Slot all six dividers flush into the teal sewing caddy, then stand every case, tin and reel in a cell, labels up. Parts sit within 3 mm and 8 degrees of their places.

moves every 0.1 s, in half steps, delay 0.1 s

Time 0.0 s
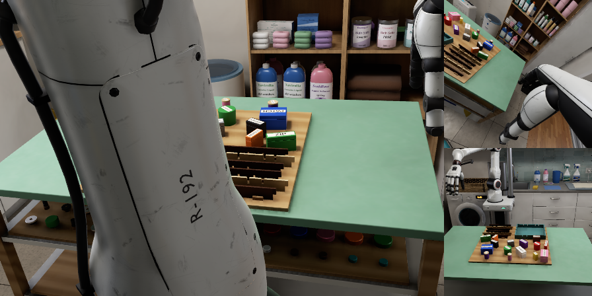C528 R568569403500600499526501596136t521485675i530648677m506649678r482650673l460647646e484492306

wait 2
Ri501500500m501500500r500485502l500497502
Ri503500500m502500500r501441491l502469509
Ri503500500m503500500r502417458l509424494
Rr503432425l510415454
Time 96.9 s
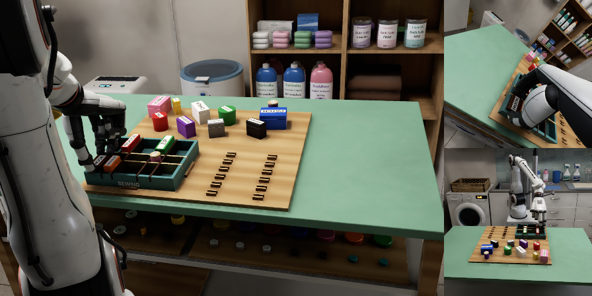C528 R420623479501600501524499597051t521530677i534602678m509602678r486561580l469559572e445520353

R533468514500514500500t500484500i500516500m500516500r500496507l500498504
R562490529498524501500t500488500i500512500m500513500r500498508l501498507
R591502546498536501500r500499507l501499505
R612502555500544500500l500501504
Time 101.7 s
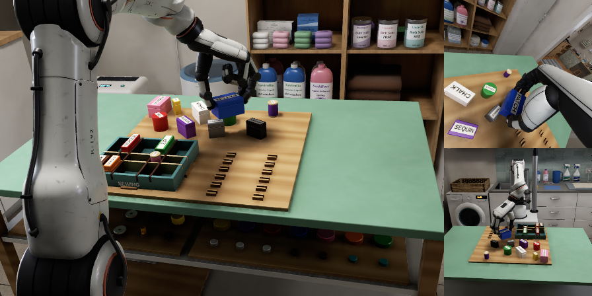C528 R492611517502600498590499543064t521522677i534607678m509608678r486559581l469559573e446525399

R379502450501436502500
R379502450499436502500
R383502451499438504500
R390500453499440504500
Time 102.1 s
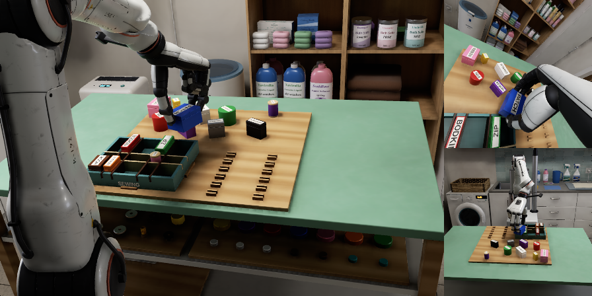C528 R461612505503600499554499584064t521522677i534607678m509608678r485560580l469559572e441519373

R413498463499454504500
R444498476499470504500
R474500488499486504500
R493498498499496504500
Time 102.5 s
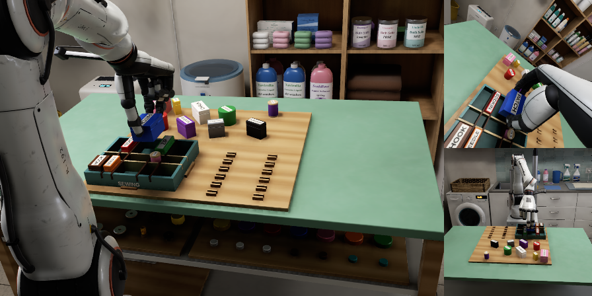C528 R445613498503600500526499597064t521522677i534607678m509608678r485560580l469559572e441519365

hold
hold
hold
hold
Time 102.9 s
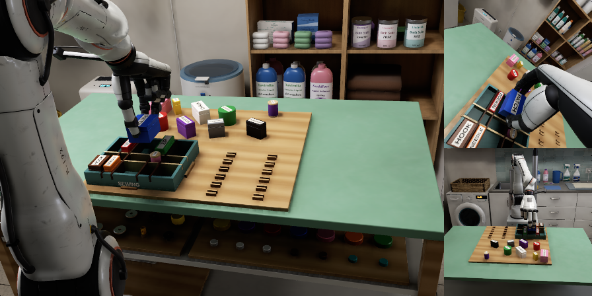C528 R444612498501600500525500597064t521522677i534607678m509608678r485560580l469559572e441519365

R502498499
hold
hold
R504522499503500503500
R504542499504502505500
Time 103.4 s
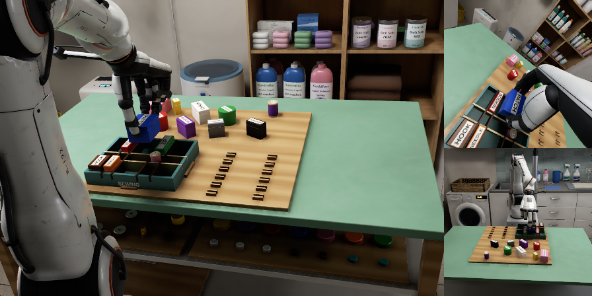C528 R444613499501600500526500597064t521522677i534607678m509608678r485560580l469559572e441519366

R501538498
R499522498
R501516498
R502518499
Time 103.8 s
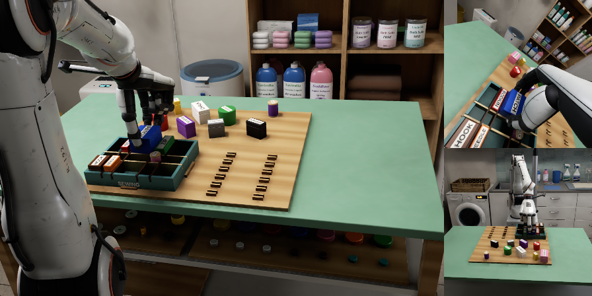C528 R445621499499600501526499596064t521522677i534607678m509608678r485560580l469559572e441519368

R502520499
R499520498
hold
R501502498
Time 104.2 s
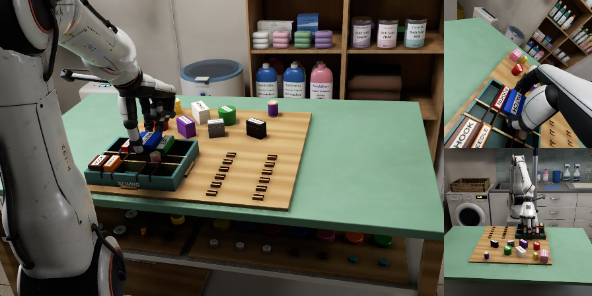C528 R445625499499600501527499596064t521522677i534607678m509608678r485560580l469559572e441519369

hold
R501500498501500502500
hold
hold
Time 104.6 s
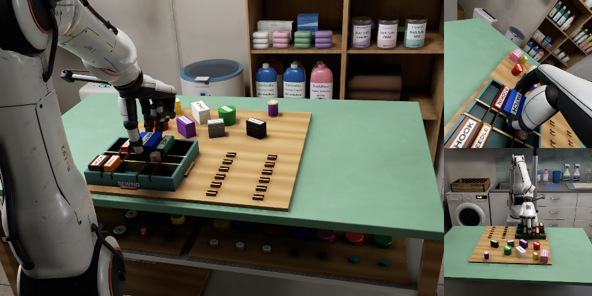C528 R445625499498600502526499596064t521522677i534607678m509608678r485560580l469559572e441519369

Rt501512499i499493499m500494499r500501499
Rt500504500i500498500m500498500
R502498499t500499500i500501500m500501500r500499500
Rt500499500i500502500m500502500r500499500
R500492500t500499500i500502500m500502500
R500484500t500498500i500502500m500503500
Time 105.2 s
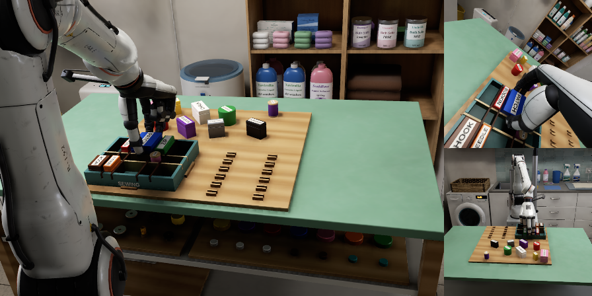C528 R445624499498600501527499596069t521519677i534610678m509610678r486560580l469559572e441519369

R502466499t500495500i500507500m500506500r500500502l500499502
R505456505500496500500t500491500i500511500m500511500r500499505
R518470528500488500500t500494500l501498507
R534492557499480498500r500498509l501498505
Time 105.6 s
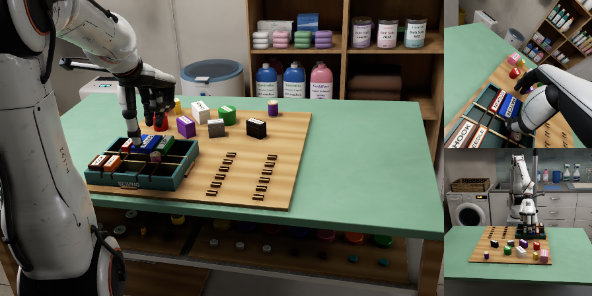C528 R445617500498600502524499597084t521513677i534618678m509618678r486559583l469558574e441519367

R545506575498474499500l502497505
R551506581500472500500r500499506l501498504
R555504587502470499500r500500503
R561506593501466498500r500500503l500500502
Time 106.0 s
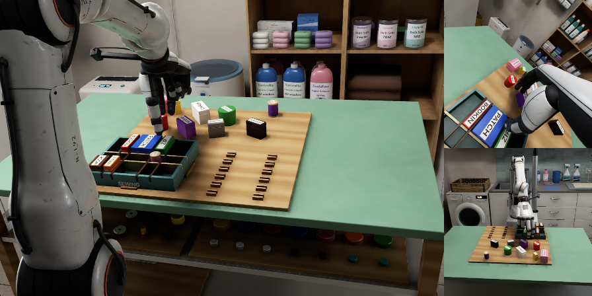C528 R455618516499600499504501600088t521511677i534621678m509621678r486557592l470555582e443521383

R563508603501464498500l500501502
R563508601502464499500
R559506596504466499500l500501502
R551506580504472499500
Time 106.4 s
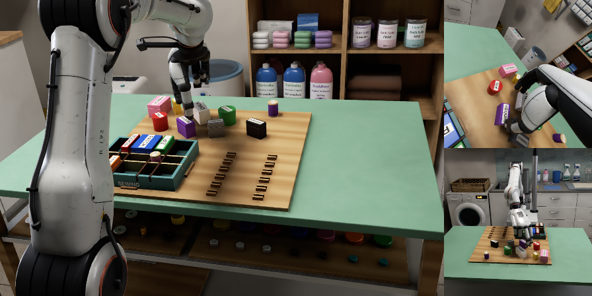C528 R470620541501600498473502596088t521511677i534621678m509621678r486557594l469555584e455534414

R537504558504480501500
R522500534504488501500l501500500
R509498512
R502498501502500499500
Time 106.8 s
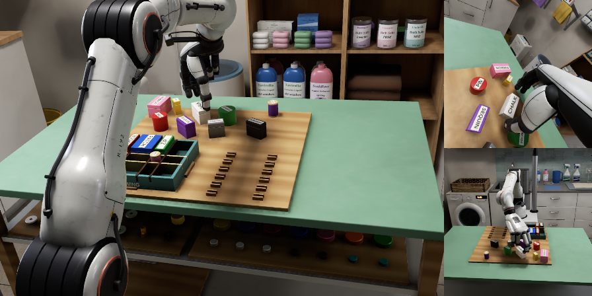C528 R475621550501600499463501593088t521511677i534621678m509621678r486557594l470556585e460542423

hold
Rm500499500
R499510498t501504500i500496500m500495500
R499526496
R499534496i500496500m500495500
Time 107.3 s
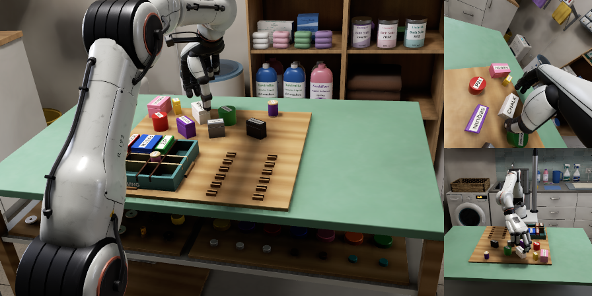C528 R475623550501600500463501593084t521513677i534619678m509618678r486557594l470556585e460542424

R499526498t500504500i500495500m500495500
R501514498502500499500m500495500
Rt500504500i500495500m500495500
Rt500504500i500495500m500495500
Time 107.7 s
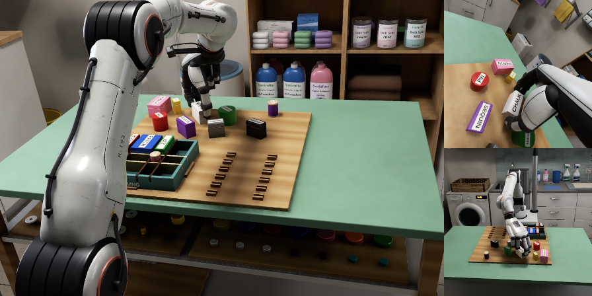C528 R475628550501600500463500593074t521518677i534613678m509612678r486557594l470556585e460543424

Rt500504500i500495500m500495500
Rt500504500i500494500m500495500
R499496498t500499500i500499500m500501500
R499486498t500506499i500498499m500498499r500500499l500500499
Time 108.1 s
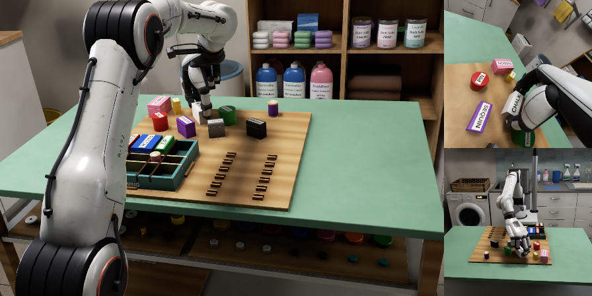C528 R475628550501600500463500593067t521519677i534608678m509607678r486557594l470556585e460543424

R499470498t500513499i499495499m500495499r500500496l500500496
R491448490500504500500t501517498i499493499m500492498l501500496
R477432475500510500500t501515498r500500496l501501496
R453432455500516500500t501516498i499491499m500491498r500500496l501501496
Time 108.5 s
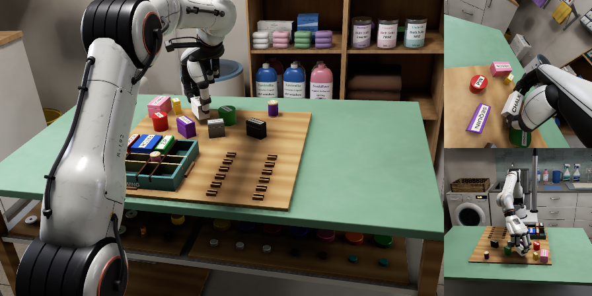C528 R474620549501600500466500594065t521522677i534608678m509608678r486557590l470556581e457539419

R432446433500524500500r500500496
R418466421500530500500r500501496l500501497
R410486413498532501500r500501496l500501497
R410500413498532501500
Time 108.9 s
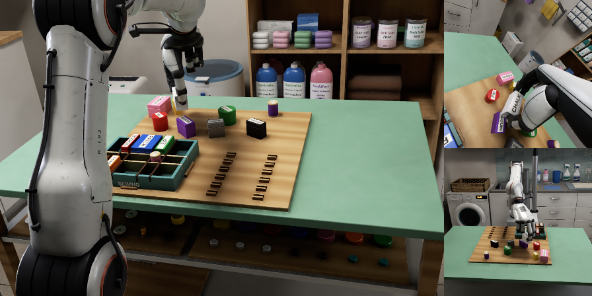C528 R458610534501600501485499599064t521522677i534608678m509607678r486557585l470557577e447525398

R416504419498530499500r499501496l500501497
R418504421498530499500
R421504422498530499500
R424504425498528501500r500502499l500501499
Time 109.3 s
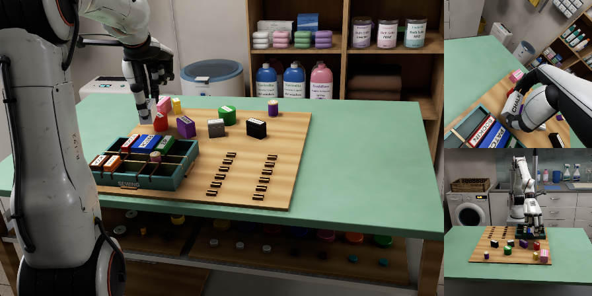C528 R442611518501600501506499600064t521522677i534607678m509607678r486558581l469559573e441521384

R435504437496522501500
R453504455496516499500
R474502474496510499500r499502499
R491500490498504501500
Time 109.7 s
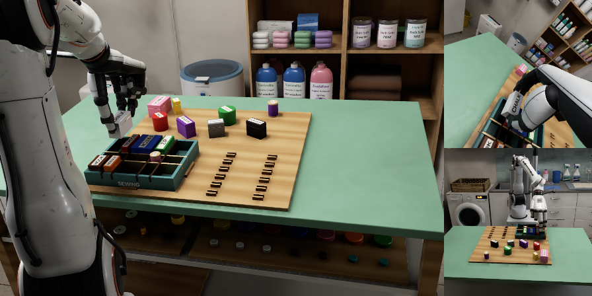C528 R427612504502600501525499597064t521522677i534607678m509607678r486560580l469560573e440519372

R499500498
hold
hold
hold
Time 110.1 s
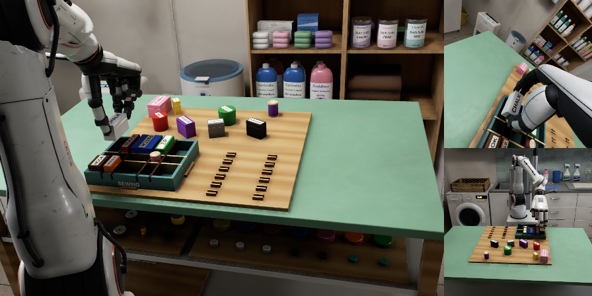C528 R427612504502600500526499597064t521522677i534607678m509607678r485561580l469560573e440519372

R501500498498500501500
hold
hold
hold
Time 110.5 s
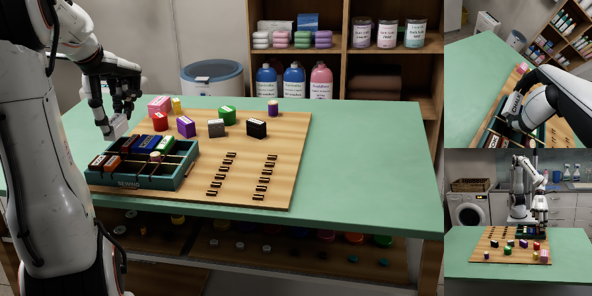C528 R427612504501600499526500597064t521522677i534607678m509607678r485561580l469560573e440519372

R499520498501498496500
R498540499500496492500
R498540499
R500522500
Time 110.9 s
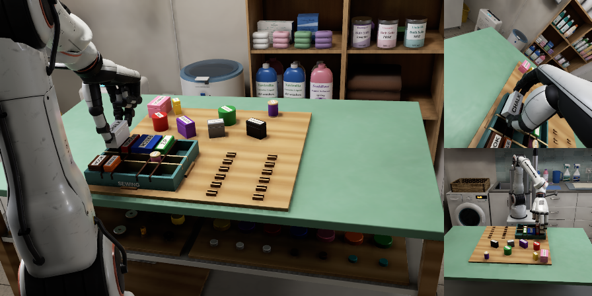C528 R426618504505600499524500597064t521522677i534607678m509607678r485561580l469560573e439519374

R501518498
R501518498
R501520498
R502520499
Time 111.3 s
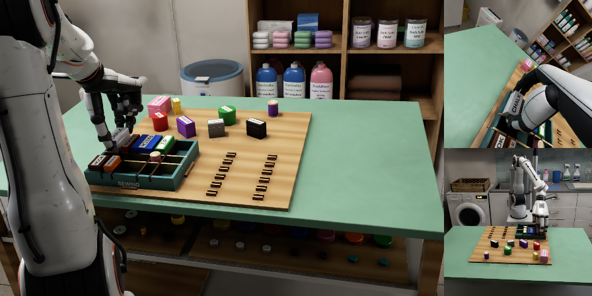C528 R426623504505600499524500597064t521522677i534607678m509607678r485561580l469560573e439520376

hold
R501502498
hold
hold
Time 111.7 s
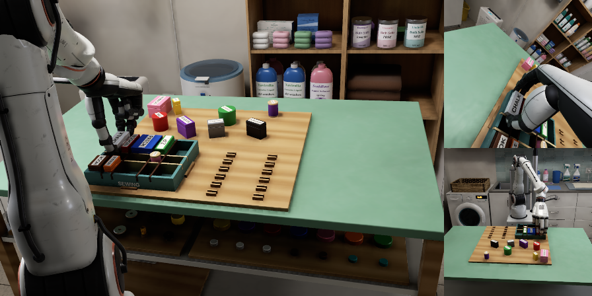C528 R426625504505600500524499597065t521521677i534607678m509607678r485561580l469560573e439520377

Rt501508499i500496499m500496499
Rt500499500i500499500m500499500
Ri500501500m500501500
R502498499t500499500i500502500m500502500
R502492499t500499500i500503500m500503500
R502484499t500498500i500503500m500503500
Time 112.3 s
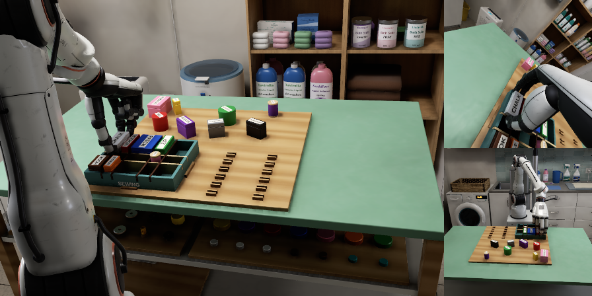C528 R426625504505600499524499597069t521519677i534609678m509609678r485561580l469560573e439520377

R502466499t500493500i500509500m500509500r500499502l501497503
R503456503t500492500i500510500m500511500r500497509l500498504
R510468528500502500500t500495500i500508500r500499507l501497508
R518490557r500499504l501499505
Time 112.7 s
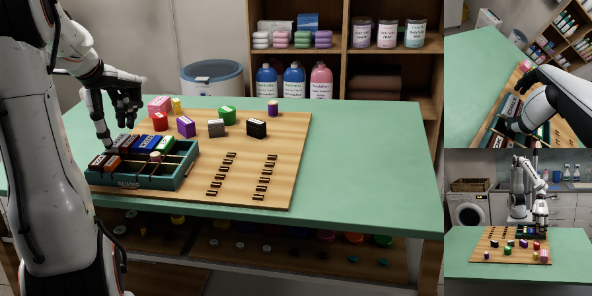C528 R427618505505600500524499597086t521512677i534619678m509619678r486558585l469557576e439520377

R525504584501504502500r500500503
R530504604501506502500r500500503l500500502
R535506613501506502500r500500503l500500502
R535506615502506501500r500500503l500500502
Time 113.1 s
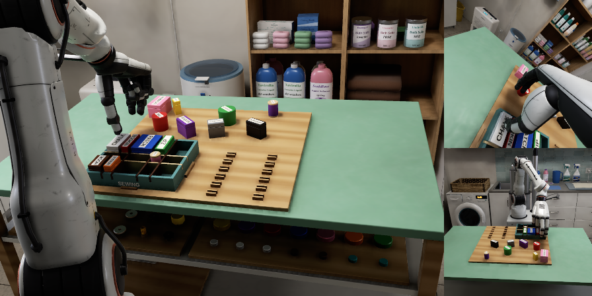C528 R431618521504600498527501596088t521511677i534621678m509621678r486558589l469556581e438523391

R535506613504506501500l501500502
R534506611504506501500r500499502l501500502
R534506611504504501500r500499502
R535504605505504503500l501499501
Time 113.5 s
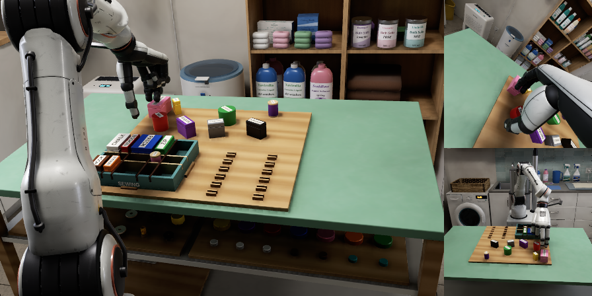C528 R439620550502600497532502595088t521511677i534621678m509621678r486558593l469556584e438537419

R526502580504504501500
R518500551504504501500
R508498523
R504496505
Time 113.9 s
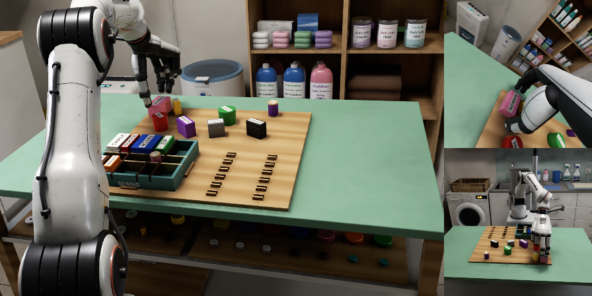C528 R444622565501600497534502594088t521511677i534621678m509621678r486557594l470555585e439546430

R500496500
hold
R499500498t500503500i500497500m499497500
R499514498t500505500i500495500m499495500
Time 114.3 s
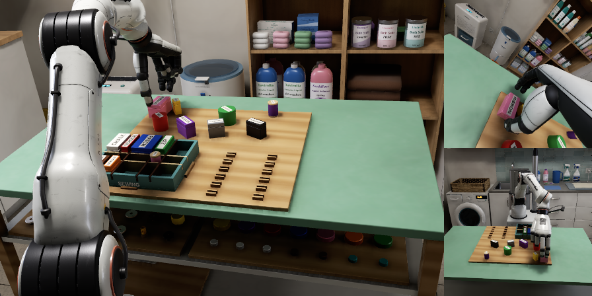C528 R444622566501600499534501594088t521511677i534621678m509621678r486557594l470555585e439546430

R501530498502500499500i500495500m500495500
R501532498t500504500i500495500m500495500
R501520498t500504500i500495500m500495500
Rt500504500i500495500m500495500
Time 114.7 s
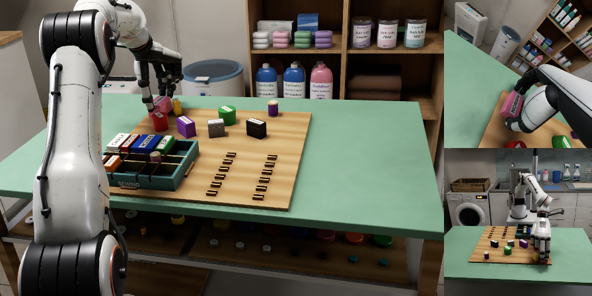C528 R444627566501600499534500594076t521517677i534614678m509615678r486557594l470555585e439546431

R501500498t500504500i500495500m500495500
Rt500504500i500495500m500495500
Rt500504500i500495500m500495500
R501496498t500502500i500499500m500499500
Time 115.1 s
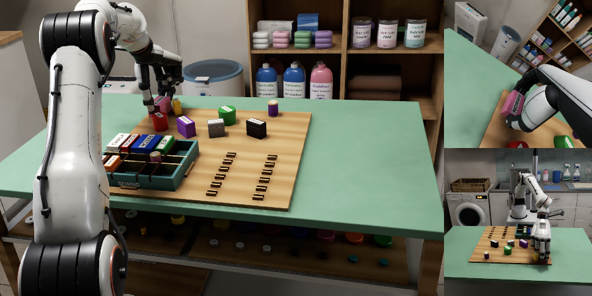C528 R444628566501600500534500594067t521520677i534609678m509609678r486557594l470555585e439546431

R501492498t500508499i499497499m500498499r500500498l500501498
R501478498t501514498i499495499m500496499r500500496l501500496
R502460499t501516498i499493499m500494498r500500496l501501496
R501440498t501516498i500491499m500492498r500500496l501501496
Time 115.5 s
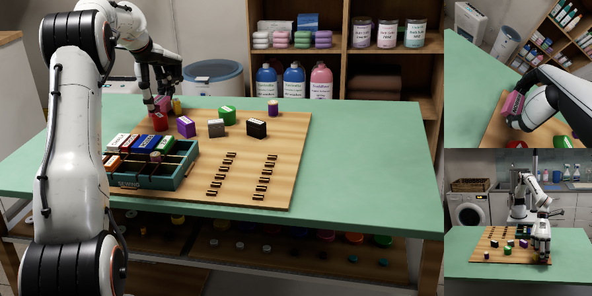C528 R444625566501600500534500594065t521522676i533609678m509609678r486557591l470556582e439546430

R502432493r500500496l501501496
R507436479r500501496
R514454459498498501500r500501496l500501497
R522474430r500501496l500501497
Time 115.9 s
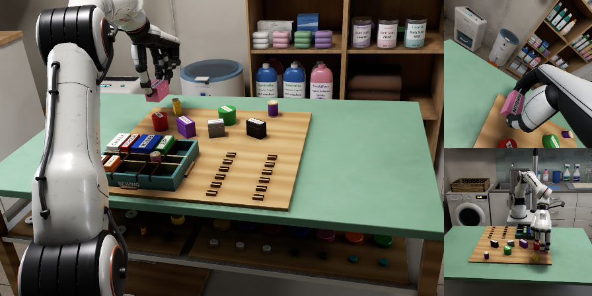C528 R445612563501600500534500594065t521522676i534608678m509608677r486557586l470557577e440541425

R528492405500496500500
R532500390500496500500r500501497l500501497
R533502385498496501500
R535502383498496501500r499502498
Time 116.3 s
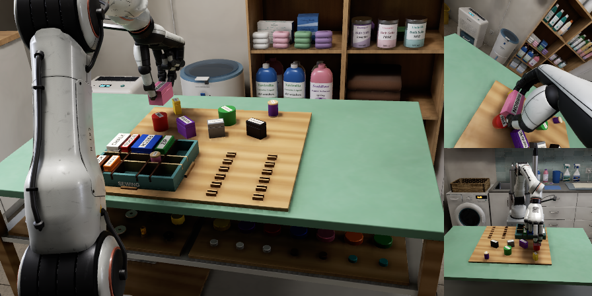C528 R451611543501600500531499595065t521522676i534608678m509608677r486558582l469558574e442527404

R538504380498496501500
R536504380
R535504383496496499500r500502499l500501499
R535502385496496499500
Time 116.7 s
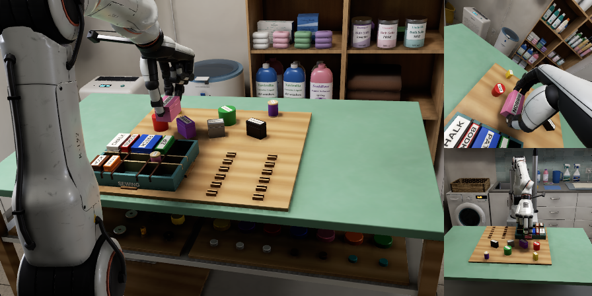C528 R457612520501600501529499596065t521522676i534608678m509608677r486560580l469559573e443521386

R534502387496496501500
R527500410498496501500
R519500439
R509500471
